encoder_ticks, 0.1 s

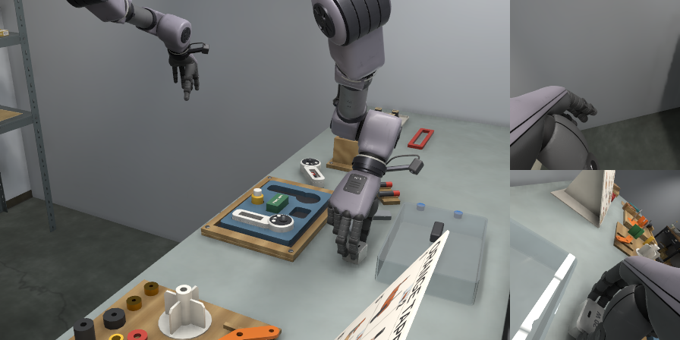R joints -42 34 84 53 -78 -163, -52 -470 29, 0 0 -100, -87 50 1, 40, tips 15 18 125, 23 73 126, 5 73 126, -11 40 66, -27 37 59. L joints 38 -17 32 150 37 -155, 621 -33 134, 0 0 -100, -100 0 0, 96, tips 15 12 123, 26 -105 124, 5 -106 125, -16 -106 122, -40 -102 103. Torso joints 737. Base. Camera -952 -333 569, 92 6 -40, 7 -100 1
1573,2436,3001,2650,1158,195,40,15,18,125,23,73,126,5,73,126,-11,40,66,-27,37,59,2479,1852,2414,3760,2467,281,96,15,12,123,26,-105,124,5,-106,125,-16,-106,122,-40,-102,103,737,0,0,2048

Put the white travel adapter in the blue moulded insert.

1572,2438,3006,2650,1157,199,24,17,40,120,22,65,124,5,66,123,-11,40,63,-27,37,56,2478,1852,2415,3760,2467,280,96,15,12,123,26,-105,124,5,-106,125,-16,-106,122,-40,-102,103,737,0,0,2048
